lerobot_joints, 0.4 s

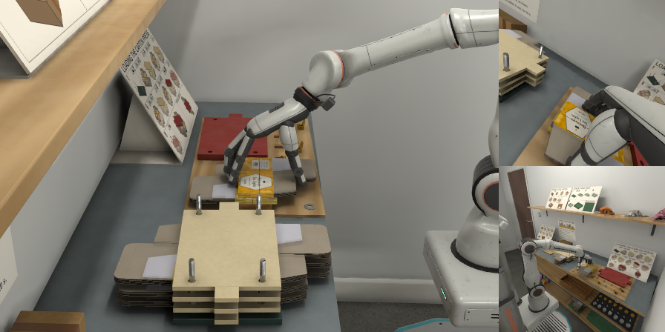R joints 19 -5 120 22 39 -48, 579 -73 55, 4 13 -99, 100 -1 4, 136, tips 22 -14 175, 30 146 177, 6 149 177, -18 149 172, -40 146 146. Torso joints 273. Base. Camera 622 1372 759, 0 -91 -42, -100 0 1
{"j1.pos": 18.6, "j2.pos": -5.4, "j3.pos": 119.6, "j4.pos": 21.9, "j5.pos": 39.0, "j6.pos": -47.6, "grip.pos": 100, "thumb_x.pos": 21.5, "thumb_y.pos": -14.5, "thumb_z.pos": 175.4, "index_x.pos": 29.7, "index_y.pos": 146.5, "index_z.pos": 177.5, "middle_x.pos": 5.6, "middle_y.pos": 148.8, "middle_z.pos": 177.3, "ring_x.pos": -17.6, "ring_y.pos": 148.6, "ring_z.pos": 172.2, "little_x.pos": -40.2, "little_y.pos": 146.2, "little_z.pos": 146.4, "t1.pos": 272.6, "forward.pos": 0.0, "left.pos": 0.0, "turn_left.pos": 0.0}

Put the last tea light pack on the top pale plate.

{"j1.pos": 18.6, "j2.pos": -5.4, "j3.pos": 119.5, "j4.pos": 21.8, "j5.pos": 39.0, "j6.pos": -47.6, "grip.pos": 86, "thumb_x.pos": 21.4, "thumb_y.pos": -9.3, "thumb_z.pos": 176.9, "index_x.pos": 29.7, "index_y.pos": 140.6, "index_z.pos": 178.0, "middle_x.pos": 5.7, "middle_y.pos": 140.1, "middle_z.pos": 177.9, "ring_x.pos": -17.6, "ring_y.pos": 137.8, "ring_z.pos": 172.6, "little_x.pos": -39.2, "little_y.pos": 138.3, "little_z.pos": 150.7, "t1.pos": 272.6, "forward.pos": -0.2, "left.pos": -0.1, "turn_left.pos": 0.0}
